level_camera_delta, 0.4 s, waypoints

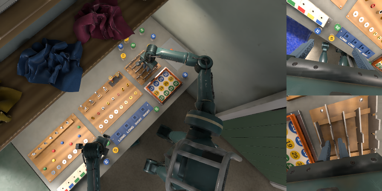R 17 1192 465, -13 98 -13, -71 0 70, 22. L -213 1007 -47, 0 100 0, 38 0 93, 110. Base. Camera 1239, 0 97 23, 100 0 0

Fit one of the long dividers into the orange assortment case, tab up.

R500510500500500500478
